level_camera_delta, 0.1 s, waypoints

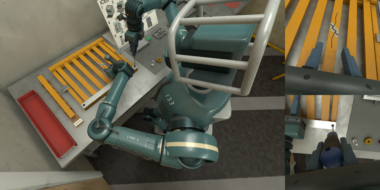R -21 548 575, -1 100 2, 43 -1 90, 33. L -173 677 536, -56 62 55, 70 0 72, 39. Base. Camera 743, 4 88 47, 100 -4 0

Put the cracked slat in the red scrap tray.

R500505501499449499467 L493517507499500501500 B501500500
